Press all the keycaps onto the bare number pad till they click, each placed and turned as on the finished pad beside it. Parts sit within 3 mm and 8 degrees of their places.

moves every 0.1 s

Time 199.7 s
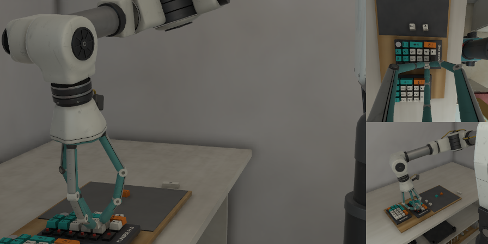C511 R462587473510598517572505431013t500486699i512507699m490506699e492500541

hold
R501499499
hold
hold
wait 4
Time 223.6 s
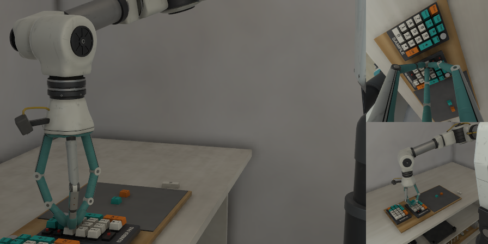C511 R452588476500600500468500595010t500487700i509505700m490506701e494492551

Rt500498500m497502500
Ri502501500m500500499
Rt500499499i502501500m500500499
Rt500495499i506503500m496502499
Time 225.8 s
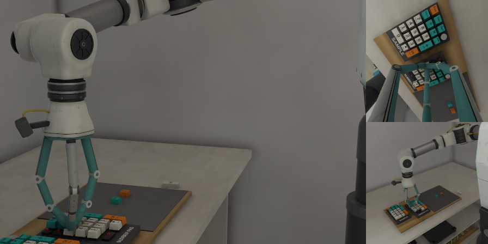C511 R452589476500600499467500594000t500492699i503503698m495502698e494493551

R501514501t500512496i486491495m515492495
Rt500513495i485491494m516492494
R501507502
R501495502
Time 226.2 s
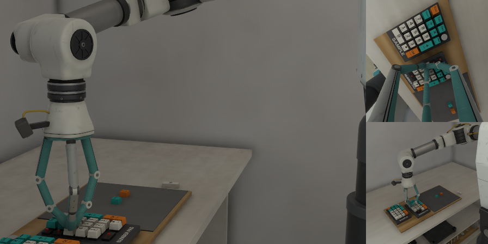C511 R452589476500600499467501594000t500493698i503501697m495501697e494493551

R503489511t500511496i487493495m514494495
R507489527t500502499i498499499m503500499
R512491547500501500500t500492500i509506501m492507501
R517495561500502500500t500488501i513508502m488508502
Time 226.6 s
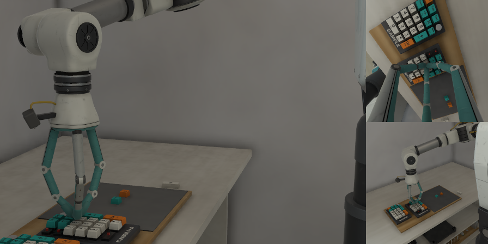C511 R454587485500600500468500595006t500489698i507504698m492504698e496491557

R519498569t500489501
R519499573500502500500
R520503573500502500500
R519510573500502500500e544494549
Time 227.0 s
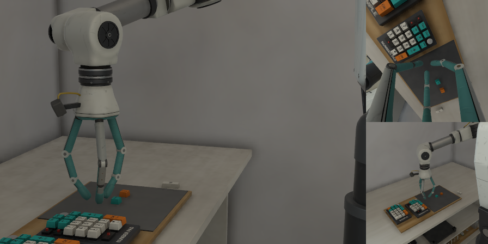C511 R460588509500600499470501595025t500481699i516509700m484509700e508489576

R518514568501502500500e541496541
R515514558501502499500
R512510541
R507505523
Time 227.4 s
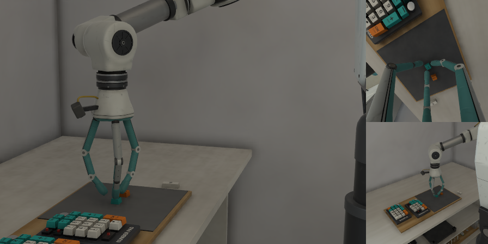C511 R464592527500600500472500596025t500481699i516509700m484509700e520488587

hold
hold
hold
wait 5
R501504498500500501500
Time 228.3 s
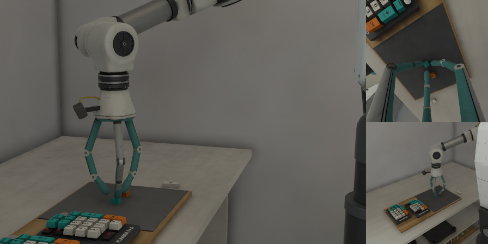C511 R465592528501600500472500596025t500481699i516509700m484509700e522488588

R501508498500501501500
R502510498
R501507499
R501504499
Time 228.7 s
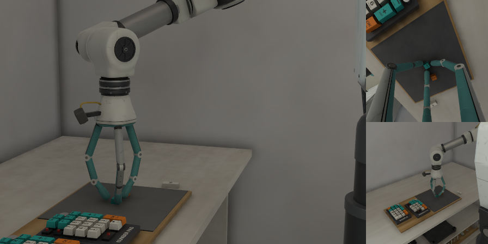C511 R465595528500600500473500596025t500481699i516509700m484509700e522489588

hold
hold
Rt500502500i497498500m503499500
Rt500505500i495497500m505497500
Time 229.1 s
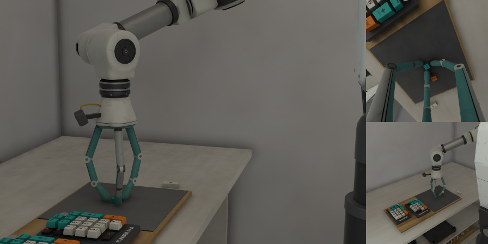C511 R465596528500600500473500596023t500482699i515508700m485509700e522489588

hold
Rt500505500m503498500
Rt500502499i496498498m504497498
Rt500504498i493496497m508495497
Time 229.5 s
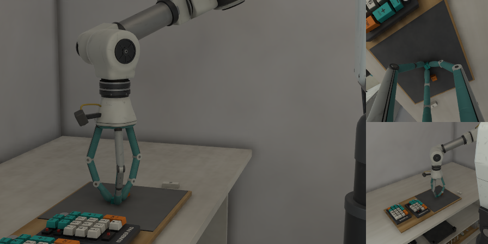C511 R465596528500600500473500596015t500485699i511506699m488507700e522489588

hold
Rt500506498i493497498
Rt500505499i495498499m506496498
Rt500504499i496498499m505496498
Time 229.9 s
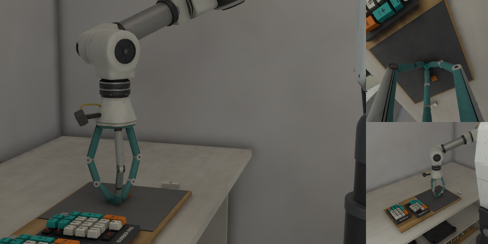C511 R465596528500600500473500596014t500485699i510506699m488507699e522489588

hold
hold
R501487499
R500477496
R494475481503500499500
